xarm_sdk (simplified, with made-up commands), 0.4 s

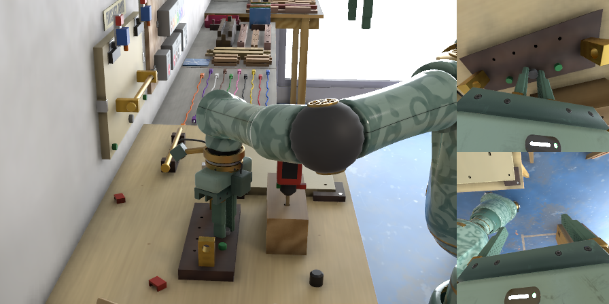R 438 -344 281, -1 1 -100, 57 -82 -1, 110. L 435 373 33, 0 0 -100, -9 -100 0, 19. Base. Camera -48 1260 593, 44 -81 -38, -88 -47 0
right.set_servo_cartesian([438.1, -344.2, 280.6, -179.5, 0.1, 34.7])
right.set_gripper_position(850)
left.set_servo_cartesian([434.8, 373.5, 33.0, 179.9, 0.1, -5.4])
left.set_gripper_position(143)
base.move(0.0, 0.0, 0.0)

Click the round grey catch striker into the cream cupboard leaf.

right.set_servo_cartesian([438.0, -344.1, 280.7, -179.5, 0.1, 34.7])
left.set_servo_cartesian([434.3, 373.6, 43.4, 179.9, 0.1, -5.4])
left.set_gripper_position(113)
base.move(0.1, 0.1, 0.0)
